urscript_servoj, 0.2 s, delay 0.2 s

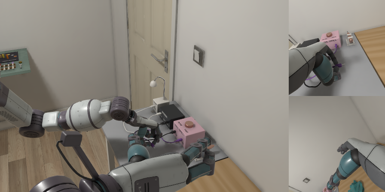R joints 33 68 3 121 -95 44 -101, 628 -306 612, 30 92 -26, 95 -31 2, 119, tips 21 -14 152, 30 130 154, 6 130 155. L joints 20 30 -8 106 16 -74 51, 673 337 62, 12 -25 -96, -86 -51 3, 0, tips 24 -42 133, 28 -70 136, 9 -56 78. Torso joints 551. Base. Camera 541 -753 994, 8 85 -51, 99 -10 -1
servoj([0.5752, 1.1862, 0.0546, 2.1188, -1.6556, 0.7690, -1.7589]) # right
rq_move(0) # right
set_thumb([0.021, -0.014, 0.152]) # right
set_index([0.030, 0.130, 0.154]) # right
set_middle([0.006, 0.130, 0.155]) # right
servoj([0.3459, 0.5211, -0.1325, 1.8585, 0.2877, -1.2877, 0.8983]) # left
rq_move(254) # left
set_thumb([0.024, -0.042, 0.133]) # left
set_index([0.028, -0.070, 0.136]) # left
set_middle([0.009, -0.056, 0.078]) # left
set_torso([0.551])
set_base([0.000, 0.000, 0.0000])

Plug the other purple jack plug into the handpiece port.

servoj([0.5742, 1.1856, 0.0546, 2.1183, -1.6553, 0.7686, -1.7598]) # right
servoj([0.4724, 0.2629, -0.1951, 1.7503, -0.2412, -1.5744, 1.3644]) # left
rq_move(255) # left
set_thumb([0.025, -0.054, 0.128]) # left
set_index([0.030, -0.057, 0.129]) # left
set_middle([0.009, -0.055, 0.079]) # left
set_base([0.000, 0.000, -0.0001])
